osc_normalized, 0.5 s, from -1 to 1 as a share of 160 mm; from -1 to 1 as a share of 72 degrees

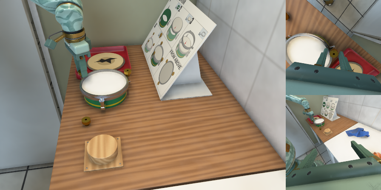R 361 -187 276, 35 81 -47, 94 -34 11, 110. L 342 537 77, 1 1 -100, -57 82 0, 36. Base. Camera 570 -142 504, -1 79 -62, 100 2 0

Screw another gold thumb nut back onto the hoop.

[0.000, 0.000, 0.000, 0.000, 0.000, 0.000, -1.00, -0.006, 0.002, 0.000, -0.006, -0.006, 0.391, 0.34, 0.000, 0.000, 0.000]
